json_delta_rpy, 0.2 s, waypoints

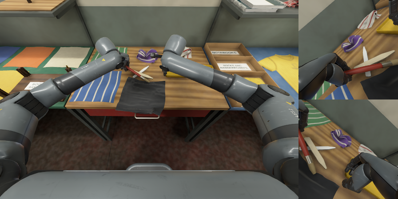R 640 -93 853, -9 1 -100, 99 -7 -9, 22, tips 17 28 124, 25 66 124, 6 66 124, -14 67 121. L 686 146 834, 0 0 -100, -97 23 0, 0, tips 16 -44 123, 24 -54 125, 6 -54 123, -13 -49 121. Base. Head 0 55. Camera 122 0 1305, 57 0 -82, 0 -100 0

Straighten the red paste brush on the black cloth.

{"right": {"position": {"x": 0.0, "y": 0.1, "z": 0.0}, "grip": 0.22, "thumb": {"thumb_x": 0.1, "thumb_y": 0.1, "thumb_z": 0.0}, "index": {"index_x": -0.3, "index_y": 0.1, "index_z": 0.0}, "middle": {"middle_x": 0.0, "middle_y": 0.1, "middle_z": 0.0}, "ring": {"ring_x": 0.3, "ring_y": 0.1, "ring_z": 0.0}}, "left": {"position": {"x": 1.1, "y": 3.0, "z": -7.3}, "thumb": {"thumb_x": 2.1, "thumb_y": -8.4, "thumb_z": -3.1}, "index": {"index_x": -1.0, "index_y": 7.6, "index_z": -2.8}, "middle": {"middle_x": 0.0, "middle_y": 0.9, "middle_z": -0.5}, "ring": {"ring_x": -0.2, "ring_y": -0.4, "ring_z": 0.0}}, "base": {"forward": 0.3, "left": 0.0, "turn_left": 0.0}, "head": {"pan": 0.2, "tilt": 0.1}}
